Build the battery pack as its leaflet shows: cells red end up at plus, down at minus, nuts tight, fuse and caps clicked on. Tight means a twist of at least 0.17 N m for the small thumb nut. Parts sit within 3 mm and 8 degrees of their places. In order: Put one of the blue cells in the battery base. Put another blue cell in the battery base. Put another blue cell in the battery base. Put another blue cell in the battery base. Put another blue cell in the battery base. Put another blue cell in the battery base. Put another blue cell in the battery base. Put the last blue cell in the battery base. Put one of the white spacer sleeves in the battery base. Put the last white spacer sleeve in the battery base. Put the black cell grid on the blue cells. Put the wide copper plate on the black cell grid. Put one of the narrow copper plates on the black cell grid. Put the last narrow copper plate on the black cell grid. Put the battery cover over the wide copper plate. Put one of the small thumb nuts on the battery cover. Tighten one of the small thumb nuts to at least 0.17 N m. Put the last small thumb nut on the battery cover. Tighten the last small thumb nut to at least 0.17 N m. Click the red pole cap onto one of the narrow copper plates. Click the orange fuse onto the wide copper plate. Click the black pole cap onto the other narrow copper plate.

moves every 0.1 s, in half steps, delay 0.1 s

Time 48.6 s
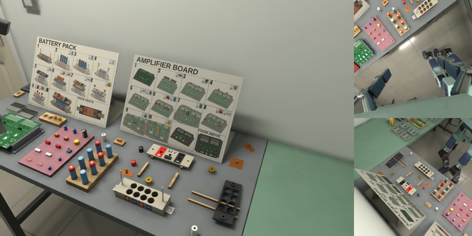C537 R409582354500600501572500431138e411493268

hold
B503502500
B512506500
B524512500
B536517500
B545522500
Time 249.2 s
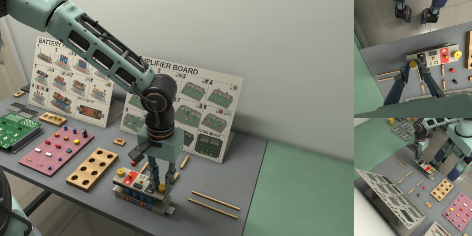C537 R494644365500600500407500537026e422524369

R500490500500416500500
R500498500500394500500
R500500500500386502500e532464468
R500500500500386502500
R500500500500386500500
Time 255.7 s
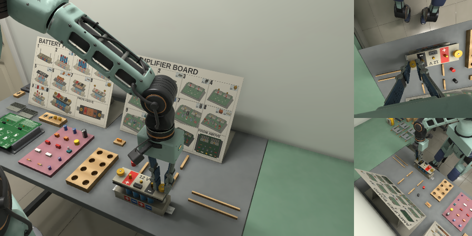C537 R494645366500600501408500539020e422525370

hold
R502500500500500500500
R502498498500498500500
R500490498500484500500
R500482500500464500500
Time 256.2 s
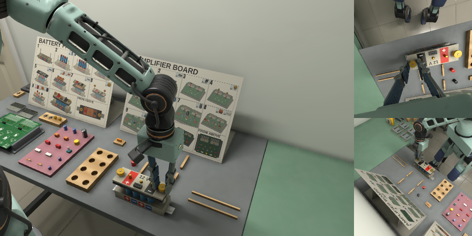C537 R494645365500600501408500538026e422525370

R500486500500432500500
R500494500500402500500e521466473
R500500500500390500500
R500500500500388500500
R500500500500386500500e532468468
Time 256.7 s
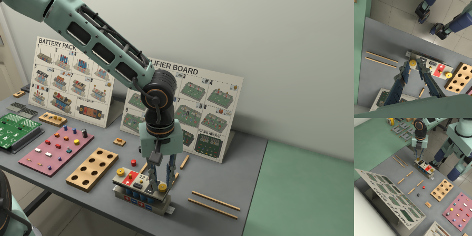C537 R494642365500600501404500471026e426517364

R500500500500386502500
R500500500500384502500
R502498500500384500500e530476466
R500498498500386500500
R498500500500386500500
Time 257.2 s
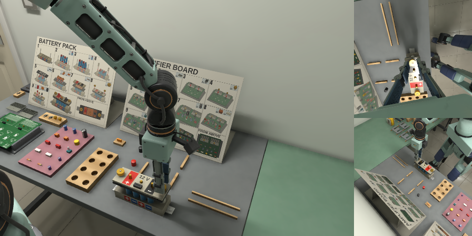C537 R494642365499600501481501402026e435509355

R500500500500388500500
R500500500500388500500e525486475
R500500500500386500500
R500500500498388500500
R502500500500386500500
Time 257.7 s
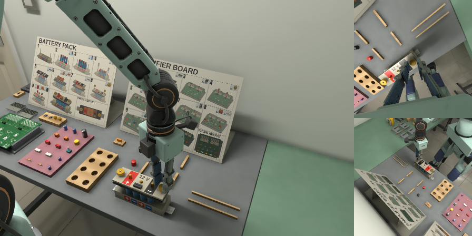C537 R494642365500600500577500436026e443504346

R500500500500388502500
R500500498500386502500e521492477
R500500500500386500500
R500500500500388500500
R500500500500386500500
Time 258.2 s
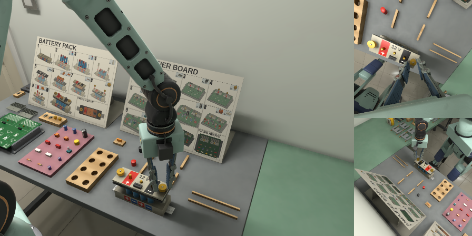C537 R494642365500600499593500537026e449502340

R500500500502388500500
R500500500502388500500
R500500500500388500500e519498483
R500502500500390500500
R500506500500410502500
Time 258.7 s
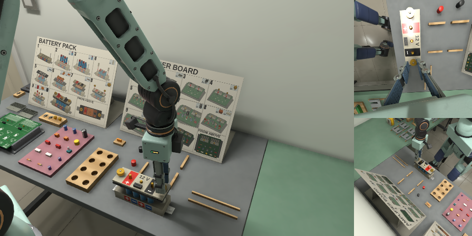C537 R495642365501600500512500599026e456500333

R500510500500438502500
R500512500500468500500
R500510500500490500484
R500506500
hold
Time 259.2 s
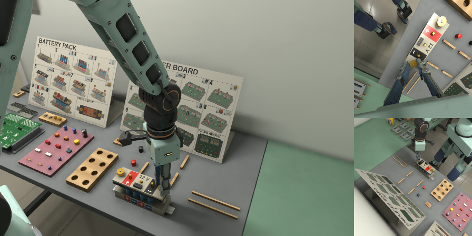C537 R494645365500600500462500592026e460501332

hold
hold
hold
R500500500500508500500
R500500500500548500500
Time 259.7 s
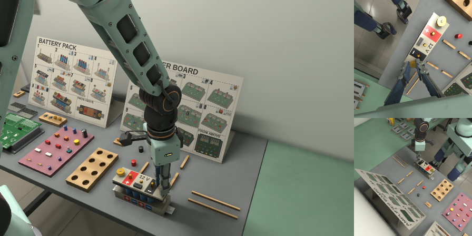C537 R494645365500600500462500593020e460501332

R500502498500590498500
R500502498500610498500
R500500498498610500500
R500500498498612500500
R500500498498612500500
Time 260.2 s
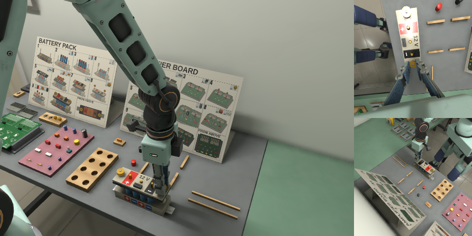C537 R494645365501600501537499593020e456502336

R500500498498612500500
R500500496498610500500
R500500496498612500500
R500500496498612500500e472510530
R500500496498612500500
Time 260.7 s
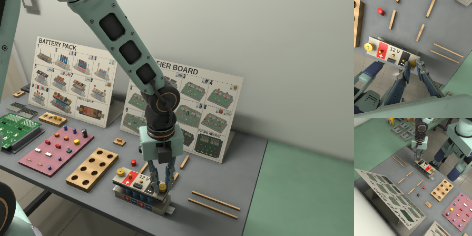C537 R494645366500600500599500513020e451503341

R498500496498612500500
R498500496498612500500
R498500496498612500500e470514532
R498500496498612500500
R498500496500614500500
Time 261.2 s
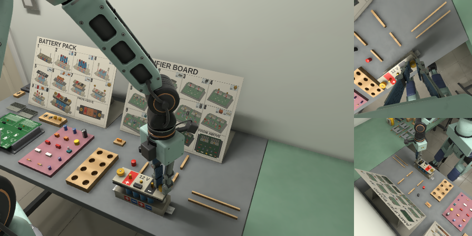C537 R495645366500600500561500420020e444506349

R498500498500612500500e466520534
R498500498498612500500
R496500498498612500500
R496500498500612500500
R498500498500610500500e466528534
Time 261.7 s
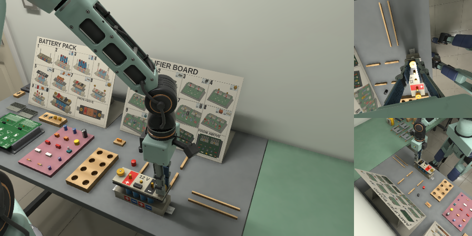C537 R495645365500600501459501409020e435511357

R498500500500612500500
R498500500500614500500
R498500500500610500500e466536532
R498500500500612500500
R498500500498606500500
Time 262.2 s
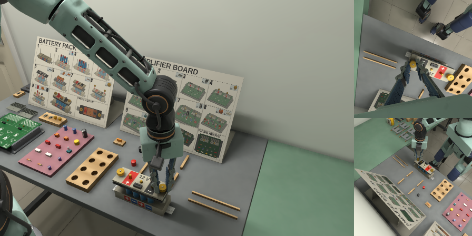C537 R494645365500600502401500489020e427519366

R498500500498564500500
R498500500500522500500
hold
hold
R500500500500498500510
